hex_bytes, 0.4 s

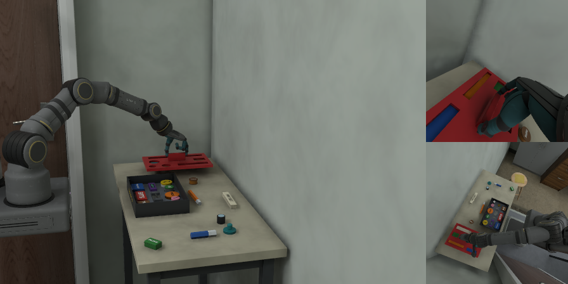R -132 624 2010, -4 98 20, 97 0 23, 43, tips 13 0 105, 12 75 105, 6 37 55. Base. Camera 703, 0 28 96, 100 -1 0

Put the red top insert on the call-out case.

6186FB6788A17E14BBA697F37F58038008008008008017EE800800800
